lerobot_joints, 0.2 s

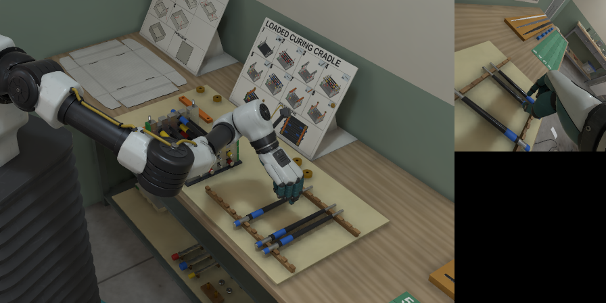R joints -14 73 98 37 -92 116, 321 -643 116, 0 0 -100, -24 -97 0, 8, tips 15 31 124, 15 62 126, 7 44 74, -10 40 66, -22 39 59. Torso joints 348. Base. Camera -794 -1117 1138, 70 40 -59, 50 -87 0
{"j1.pos": -13.9, "j2.pos": 73.5, "j3.pos": 98.4, "j4.pos": 37.4, "j5.pos": -92.1, "j6.pos": 115.8, "grip.pos": 8, "thumb_x.pos": 14.9, "thumb_y.pos": 30.6, "thumb_z.pos": 124.3, "index_x.pos": 15.2, "index_y.pos": 62.4, "index_z.pos": 125.6, "middle_x.pos": 6.5, "middle_y.pos": 44.0, "middle_z.pos": 73.9, "ring_x.pos": -10.1, "ring_y.pos": 40.1, "ring_z.pos": 66.0, "little_x.pos": -21.7, "little_y.pos": 39.3, "little_z.pos": 59.2, "t1.pos": 347.8, "forward.pos": 0.0, "left.pos": 0.0, "turn_left.pos": 0.0}

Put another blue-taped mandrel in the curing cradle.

{"j1.pos": -6.1, "j2.pos": 64.7, "j3.pos": 87.3, "j4.pos": 29.9, "j5.pos": -93.5, "j6.pos": 110.7, "grip.pos": 8, "thumb_x.pos": 14.8, "thumb_y.pos": 30.7, "thumb_z.pos": 124.3, "index_x.pos": 15.2, "index_y.pos": 62.7, "index_z.pos": 125.5, "middle_x.pos": 6.2, "middle_y.pos": 44.2, "middle_z.pos": 73.6, "ring_x.pos": -10.1, "ring_y.pos": 40.1, "ring_z.pos": 65.9, "little_x.pos": -21.4, "little_y.pos": 39.3, "little_z.pos": 59.2, "t1.pos": 347.7, "forward.pos": 0.0, "left.pos": 0.1, "turn_left.pos": 0.0}
